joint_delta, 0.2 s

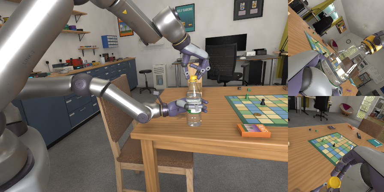R joints -3 35 88 -58 27 77, 690 -277 971, 15 26 -96, 87 -49 0, 24, tips 17 31 137, 24 71 138, 5 71 138, -11 28 71. L joints -33 96 46 -13 -41 86, 692 -322 848, 17 -98 5, -99 -17 1, 8, tips 17 -42 133, 25 -73 136, 5 -60 134, -13 -69 132. Camera 123 -700 1099, 57 78 -28, 79 -61 -10

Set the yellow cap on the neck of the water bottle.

R479509522369587752485t503518495i499489497m500492497r500500500 L501502498498500503492t500484494i501505499m500504498r499502499
